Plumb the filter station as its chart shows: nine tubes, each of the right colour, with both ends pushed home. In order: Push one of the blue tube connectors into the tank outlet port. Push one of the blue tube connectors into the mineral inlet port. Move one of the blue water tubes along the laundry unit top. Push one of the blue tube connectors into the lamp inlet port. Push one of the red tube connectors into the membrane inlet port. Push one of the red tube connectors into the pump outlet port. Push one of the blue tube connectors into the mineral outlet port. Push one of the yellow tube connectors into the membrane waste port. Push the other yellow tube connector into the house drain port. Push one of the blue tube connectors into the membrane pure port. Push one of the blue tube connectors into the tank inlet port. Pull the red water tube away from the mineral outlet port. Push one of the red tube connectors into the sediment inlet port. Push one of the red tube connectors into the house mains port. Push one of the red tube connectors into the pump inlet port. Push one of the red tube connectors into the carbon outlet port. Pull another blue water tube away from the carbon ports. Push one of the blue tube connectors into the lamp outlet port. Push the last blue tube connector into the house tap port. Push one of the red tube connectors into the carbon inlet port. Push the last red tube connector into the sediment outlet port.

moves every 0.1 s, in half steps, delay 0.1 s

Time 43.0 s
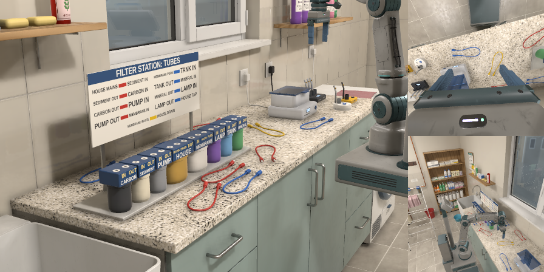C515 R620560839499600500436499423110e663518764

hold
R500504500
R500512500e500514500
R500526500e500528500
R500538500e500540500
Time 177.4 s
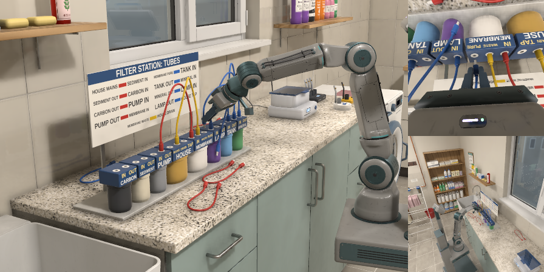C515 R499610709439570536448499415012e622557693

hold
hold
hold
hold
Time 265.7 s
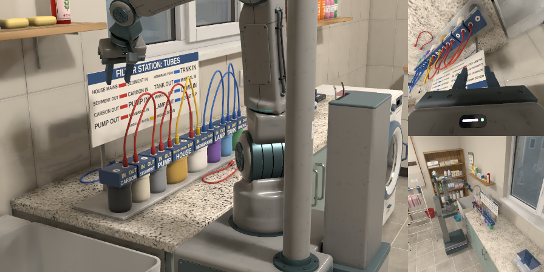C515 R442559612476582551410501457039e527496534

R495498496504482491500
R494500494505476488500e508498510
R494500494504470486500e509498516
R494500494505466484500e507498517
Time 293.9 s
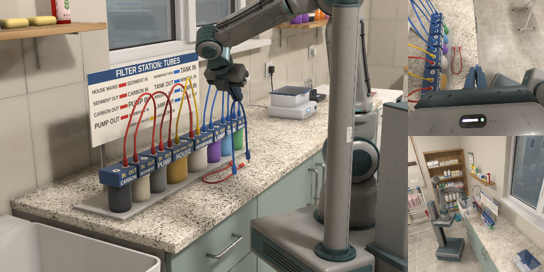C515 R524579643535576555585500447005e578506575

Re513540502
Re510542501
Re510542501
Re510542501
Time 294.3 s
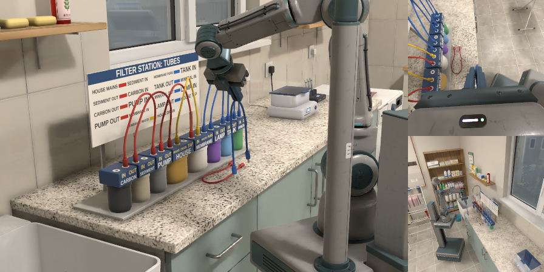C515 R524579643535576555585500447005e581515575

Re507542501
Re505542502
Re504542500
Re503542501
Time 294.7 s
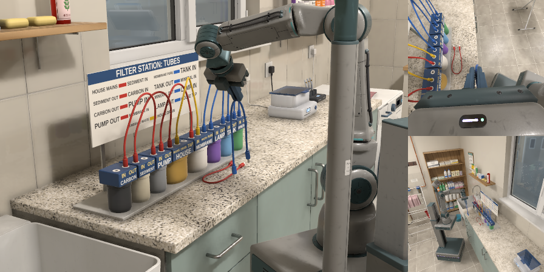C515 R524579643535576555584500447005e583523575

Re503542501
Re500542500
Re500542500
Re498542501
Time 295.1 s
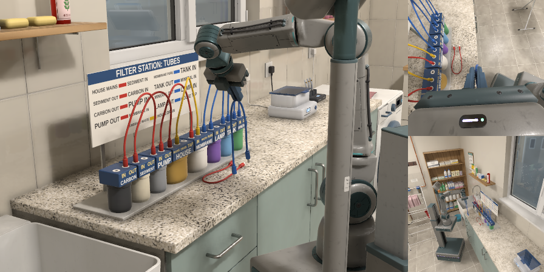C515 R524579643535576555585500447005e583532575

Re497542499
Re495542498
R500500500502502499500e495542498
Re494542501
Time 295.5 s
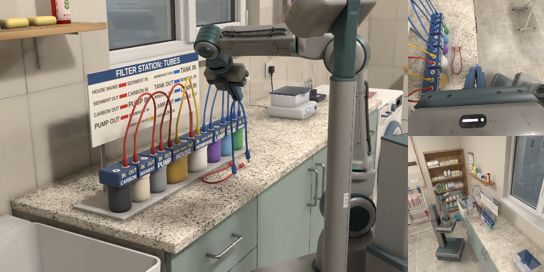C515 R524579643535576555585500447005e583541575

Re493542499
Re495536498
Re495528498
R500502500e495522498
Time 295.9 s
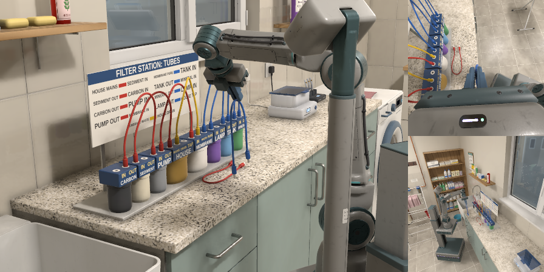C515 R524579643535576555584500446005e582550575

Re497520499
hold
Re497512499
hold
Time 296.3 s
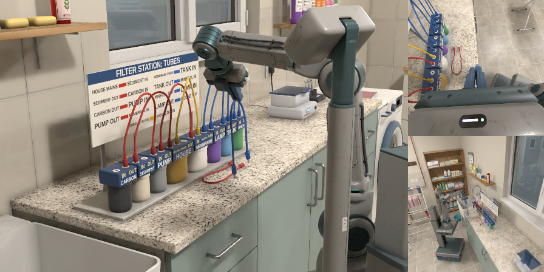C515 R524579643535576555584500446005e581554575

hold
hold
hold
R482508521
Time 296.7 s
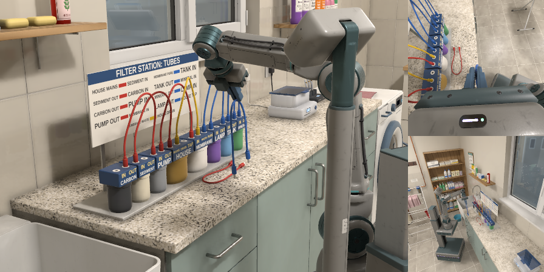C515 R524579643535575555584500446005e580555575

R463516544
R439526555
R430532546502498499500
R423540513504492500500
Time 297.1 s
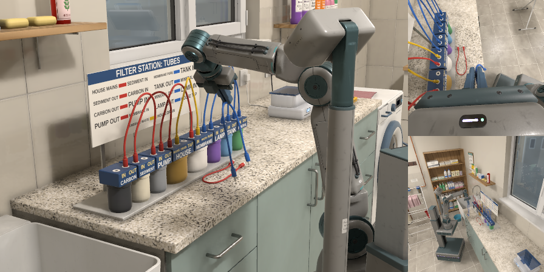C515 R517582650536576555584500446005e569556574

R423544477509486500500
R430544445512482498500
R438542434514478497500
R439540428516476496500
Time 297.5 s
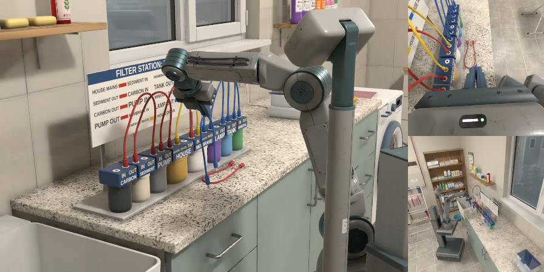C515 R499592646531571563589501455005e560558573

R445540426516476496500
R446546427515476494500
R449552433515476494500
R451560438516476496500
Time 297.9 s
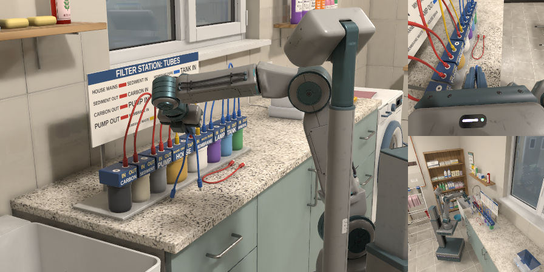C515 R489600632523563574595502469005e561558568

R454568443516478496500
R459578454513480495500
R463586463511482496500e467516470
R472594474510486497500e462520469
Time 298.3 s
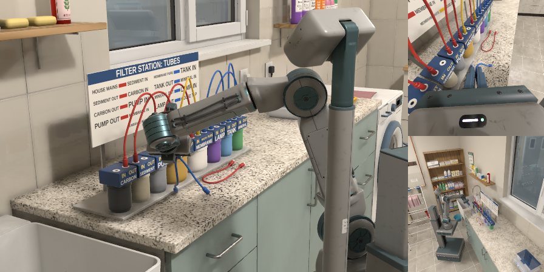C515 R478616620511552585599501486005e556560564

R475596480505490497500
R474598482
R470594480
R465580474
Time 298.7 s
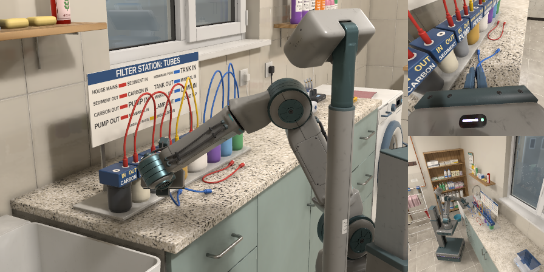C515 R472636615507548587600500492005e546565558

R461564471
R462546473
R469530478
R482516487
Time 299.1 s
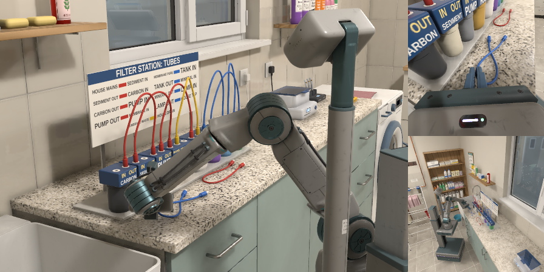C515 R465648610507549587600500492005e535572553

hold
R500500500
hold
hold
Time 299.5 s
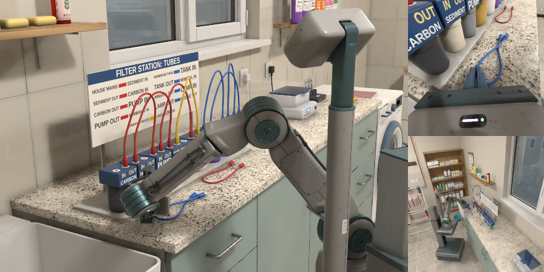C515 R463650608507549587600500492005e532574552

hold
R500498500500500500525
R500492500500500500535
R501474493
R499456487500500500505
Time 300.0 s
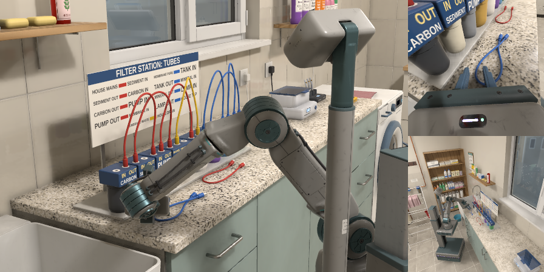C515 R463649608507549587600500492040e533574552

R498436480
R498432480
R500454488e518488495
R501482497e508496493
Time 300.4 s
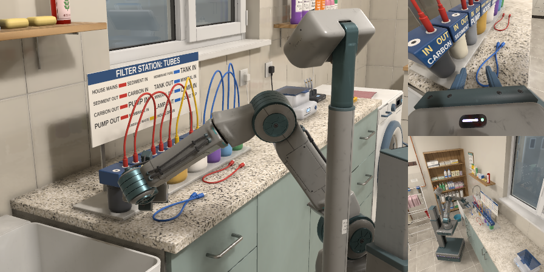C515 R463638605507549587600500492045e537570553

R500498500
hold
hold
hold
R536488514491514505500
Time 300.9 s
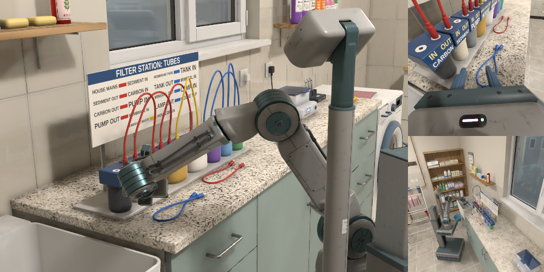C515 R463635604507549587600500492045e538570552

R573480532483530510500
R598484557476540511500
R601500574474542510500
R590512592472544511500
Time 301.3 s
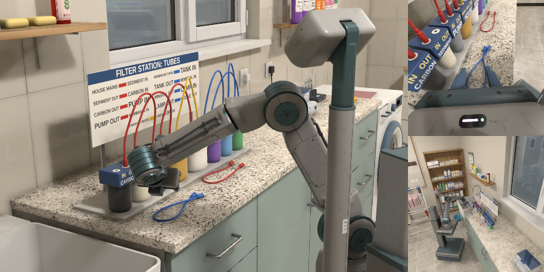C515 R475633611519558579597503475045e545565558

R578516599471544514500
R555524598473544513500
R535528591474540510500
R516536569479532507500e455522530
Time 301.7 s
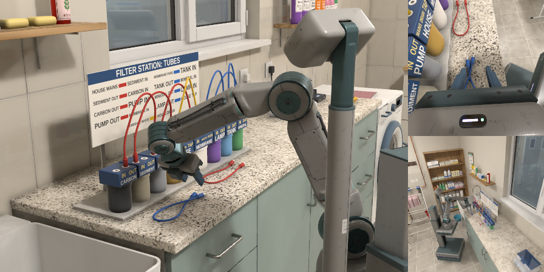C515 R491636630534575557583504445045e549563569

R506540543487522505500
R501526518493512504500
R500510509
R501500502
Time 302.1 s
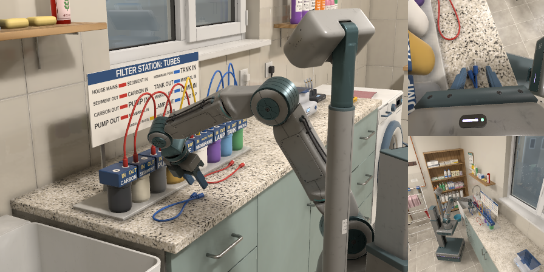C515 R493643641540582541572499431045e541566574

hold
R501502502500500500479
R512510514499500503500
R521522525497500504500
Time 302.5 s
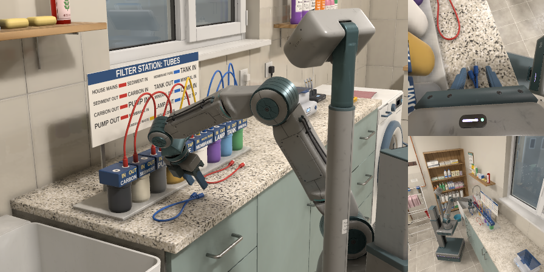C515 R493644641539582541572500431034e541566574

R521530525497500504500
R511532516
R506530506498500501500
R501524502
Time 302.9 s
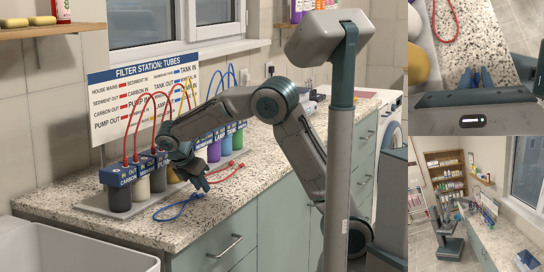C515 R497649645538584540572500431024e541566576

R493514492
R484506484
R482500480
R483500482
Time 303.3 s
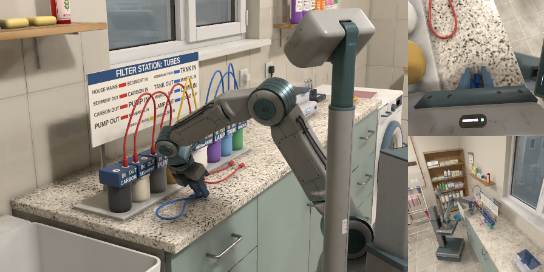C515 R496652644538584539572500430024e539567576

R489498488
hold
hold
R501500502500500500476
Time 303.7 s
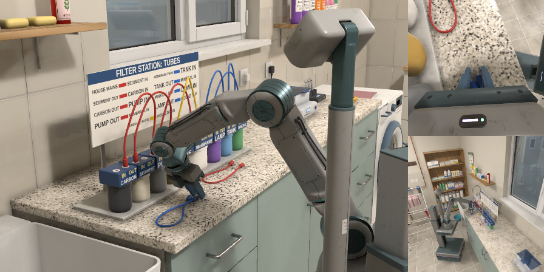C515 R493652642538584539572500431024e539568575

hold
hold
hold
hold
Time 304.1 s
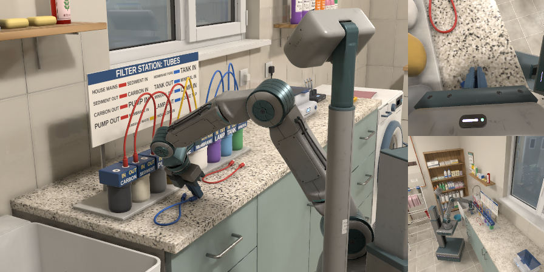C515 R493652642538584539572500431005e539568575

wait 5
R503500501500500500521
hold
hold
hold
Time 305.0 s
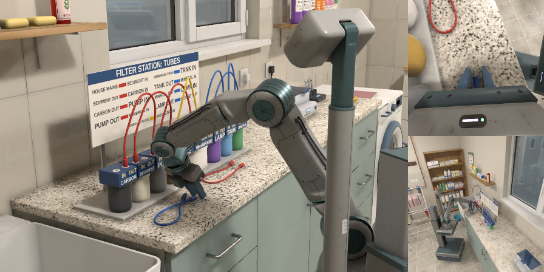C515 R494652642538584539572500431026e539568575

R500490500
R500474500
R500462500
R501458502
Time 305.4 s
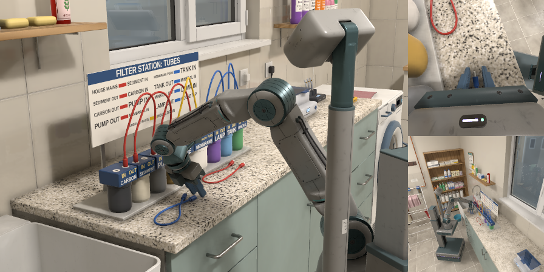C515 R494651642538584539572500431026e540567575

R501468502500500500519
R501484502
hold
hold
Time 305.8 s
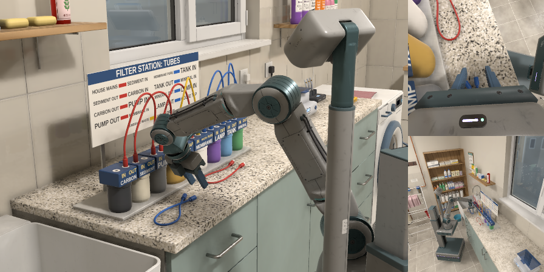C515 R494643642537584539572500431045e542566575

hold
hold
R485508485502494499479
R472518474503488498500
R471528473503488498500
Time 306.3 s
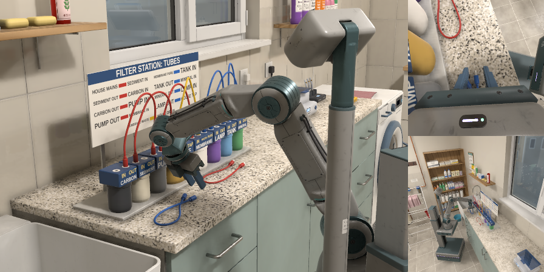C515 R492645640537584541574500433024e542566575

R481530483503492498500
R488530491
R495524496
R499516498
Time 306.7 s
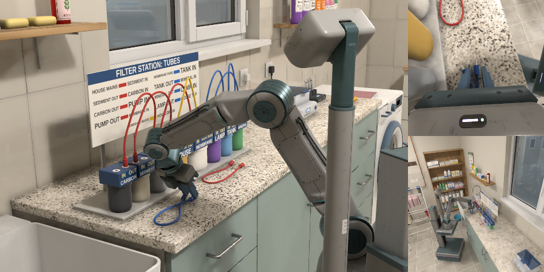C515 R488650637536582545577501436024e538568573

R499514498497500499476
hold
hold
hold
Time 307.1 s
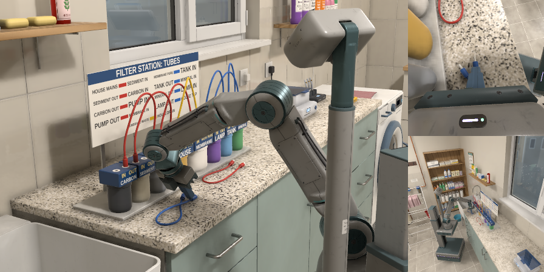C515 R487651636536582544577501437000e538568573

hold
hold
R506506506500500500526
Re497502495
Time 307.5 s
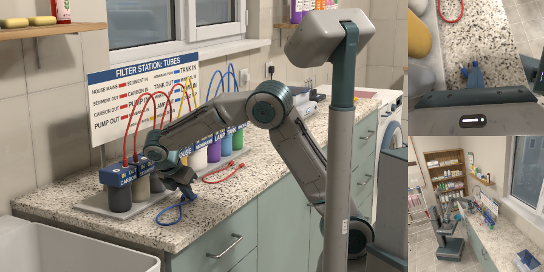C515 R487651636536582544577501437000e538568573

hold
hold
R501502502
R501488502
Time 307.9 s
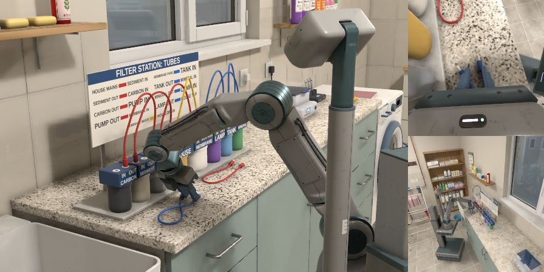C515 R488651637536582544577501437026e537568572

R501472502
R503460501
R502458499500500500519
R500472500
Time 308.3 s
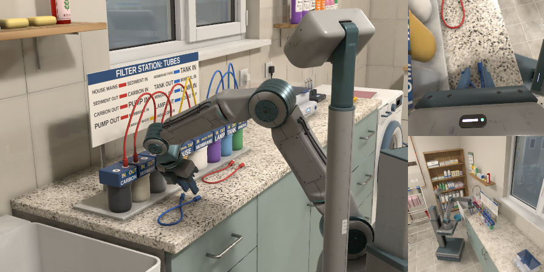C515 R488645637536582544577501437026e539567573

hold
hold
hold
hold
R512514500500498500479
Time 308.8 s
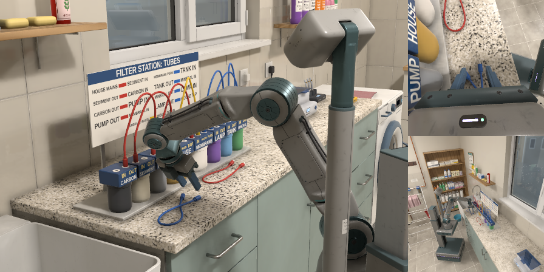C515 R488643637536582544577500437045e541567573

R521528500498496501500
R518532499498496501500
R509530500
R503526498
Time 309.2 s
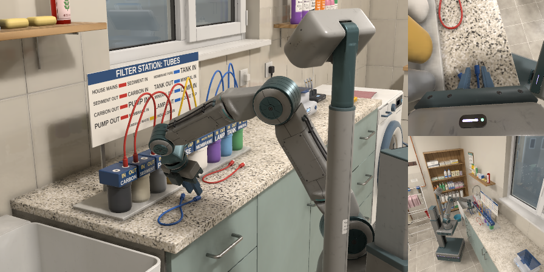C515 R491648637534583544579500438024e542566573

R502520499
R500510500
hold
hold
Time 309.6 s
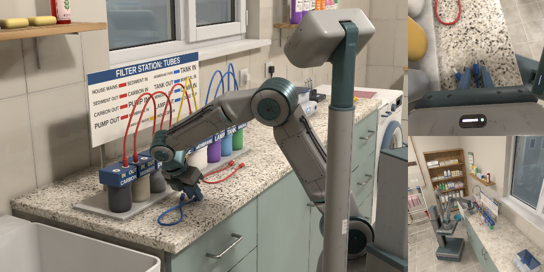C515 R491652637535583544579500438024e541567573

R500500500500500500476
R501500502
R500500500
hold
